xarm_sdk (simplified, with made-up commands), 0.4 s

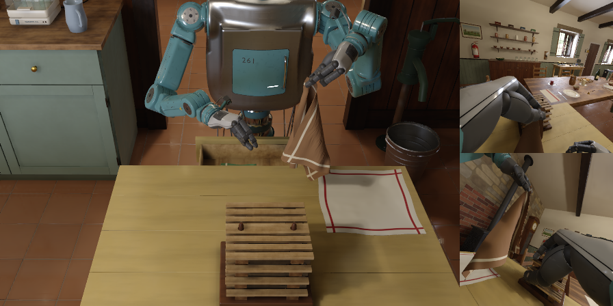R 611 -49 971, 44 64 -63, 66 24 71, 17, tips 15 24 124, 15 69 125, 7 44 74. L 637 89 1186, 11 -76 -64, -98 1 -17, 0, tips 14 -39 126, 16 -52 126, 7 -45 63. Base. Camera 1661 -116 1779, -78 0 -62, 0 100 0
right.set_servo_cartesian([611.1, -48.7, 971.2, 131.6, -18.8, 130.0])
right.set_gripper_position(151)
right.move_thumb(15.3, 24.4, 124.3)
right.move_index(15.0, 69.4, 125.0)
right.move_middle(6.5, 43.5, 73.8)
left.set_servo_cartesian([636.7, 88.7, 1186.0, -164.9, -48.6, -101.9])
left.set_gripper_position(0)
left.move_thumb(14.3, -38.7, 125.6)
left.move_index(16.5, -51.9, 125.7)
left.move_middle(6.7, -45.1, 62.7)
base.move(0.0, 0.0, 0.0)

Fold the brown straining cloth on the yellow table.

right.set_servo_cartesian([621.0, -39.4, 971.4, 130.9, -33.8, 129.4])
right.set_gripper_position(145)
right.move_thumb(15.4, 24.8, 124.2)
right.move_index(15.2, 69.5, 125.0)
right.move_middle(6.5, 43.7, 73.2)
left.move_thumb(16.8, -61.6, 116.9)
left.move_index(19.9, -31.6, 117.2)
left.move_middle(6.7, -44.8, 62.8)
